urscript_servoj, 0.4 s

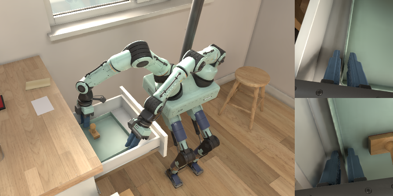R joints 48 20 -61 109 53 45 -51, -113 -625 25, 1 -17 -98, 100 5 0, 18. L joints -72 78 -5 51 0 32 159, 139 -507 27, 3 -57 -82, -100 -5 0, 18. Torso joints 227. Camera 811 -827 914, -66 41 -63, 53 85 -1
servoj([0.8323, 0.3525, -1.0656, 1.8985, 0.9257, 0.7804, -0.8848]) # right
rq_move(207) # right
servoj([-1.2550, 1.3693, -0.0847, 0.8953, 0.0013, 0.5657, 2.7832]) # left
rq_move(207) # left
set_torso([0.227])

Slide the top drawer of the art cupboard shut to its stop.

servoj([0.6261, 0.1663, -1.2280, 1.8964, 0.6539, 0.8104, -0.6783]) # right
servoj([-1.2744, 1.2175, -0.0935, 1.0113, 0.0071, 0.6026, 2.7840]) # left
